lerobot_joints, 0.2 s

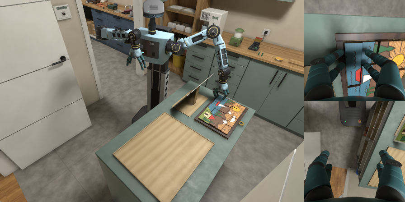R joints 111 14 -82 101 113 -98 1, 348 29 1169, 0 0 -100, 0 100 0, 112, tips 19 -66 131, 19 66 131, -19 66 131, -19 -66 131. L joints 31 134 -103 105 -49 22 20, 57 656 910, 5 17 -99, 25 95 17, 47, tips 19 31 131, 19 -32 131, -19 -32 131, -19 31 131. Torso joints 747. Base. Camera 1272 632 1787, -67 -34 -66, -46 89 2
{"right_j1.pos": 111.1, "right_j2.pos": 13.6, "right_j3.pos": -82.3, "right_j4.pos": 101.2, "right_j5.pos": 112.9, "right_j6.pos": -97.9, "right_j7.pos": 0.6, "right_grip.pos": 100, "right_thumb_x.pos": 18.6, "right_thumb_y.pos": -65.8, "right_thumb_z.pos": 131.2, "right_index_x.pos": 18.6, "right_index_y.pos": 65.7, "right_index_z.pos": 131.2, "right_middle_x.pos": -18.6, "right_middle_y.pos": 65.7, "right_middle_z.pos": 131.2, "right_ring_x.pos": -18.6, "right_ring_y.pos": -65.7, "right_ring_z.pos": 131.2, "left_j1.pos": 30.9, "left_j2.pos": 133.6, "left_j3.pos": -103.4, "left_j4.pos": 105.4, "left_j5.pos": -49.4, "left_j6.pos": 21.7, "left_j7.pos": 19.8, "left_grip.pos": 42, "left_thumb_x.pos": 18.7, "left_thumb_y.pos": 31.3, "left_thumb_z.pos": 130.7, "left_index_x.pos": 18.6, "left_index_y.pos": -32.0, "left_index_z.pos": 130.8, "left_middle_x.pos": -18.6, "left_middle_y.pos": -32.0, "left_middle_z.pos": 130.9, "left_ring_x.pos": -18.6, "left_ring_y.pos": 31.0, "left_ring_z.pos": 131.1, "t1.pos": 747.4, "forward.pos": 0.0, "left.pos": 0.0, "turn_left.pos": 0.0}

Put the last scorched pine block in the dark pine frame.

{"right_j1.pos": 111.1, "right_j2.pos": 13.6, "right_j3.pos": -82.3, "right_j4.pos": 101.3, "right_j5.pos": 112.9, "right_j6.pos": -97.9, "right_j7.pos": 0.7, "right_grip.pos": 100, "right_thumb_x.pos": 18.6, "right_thumb_y.pos": -65.8, "right_thumb_z.pos": 131.2, "right_index_x.pos": 18.6, "right_index_y.pos": 65.7, "right_index_z.pos": 131.2, "right_middle_x.pos": -18.6, "right_middle_y.pos": 65.7, "right_middle_z.pos": 131.2, "right_ring_x.pos": -18.6, "right_ring_y.pos": -65.7, "right_ring_z.pos": 131.2, "left_j1.pos": 32.5, "left_j2.pos": 141.3, "left_j3.pos": -100.2, "left_j4.pos": 106.5, "left_j5.pos": -47.3, "left_j6.pos": 30.5, "left_j7.pos": 15.9, "left_grip.pos": 44, "left_thumb_x.pos": 18.7, "left_thumb_y.pos": 32.4, "left_thumb_z.pos": 130.7, "left_index_x.pos": 18.6, "left_index_y.pos": -32.1, "left_index_z.pos": 130.9, "left_middle_x.pos": -18.6, "left_middle_y.pos": -32.1, "left_middle_z.pos": 130.9, "left_ring_x.pos": -18.6, "left_ring_y.pos": 32.4, "left_ring_z.pos": 131.2, "t1.pos": 747.5, "forward.pos": -0.2, "left.pos": 0.0, "turn_left.pos": 0.0}
